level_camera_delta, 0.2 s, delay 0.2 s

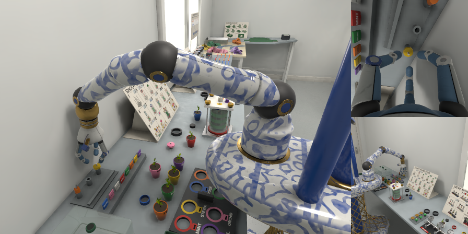R -323 513 626, -9 100 1, -93 -9 36, 40, tips 0 -28 147, 24 14 147, -24 14 147. Base. Camera 602, -1 48 88, 100 2 0

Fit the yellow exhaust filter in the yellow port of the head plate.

R499518504500500501499i500500500m500500500
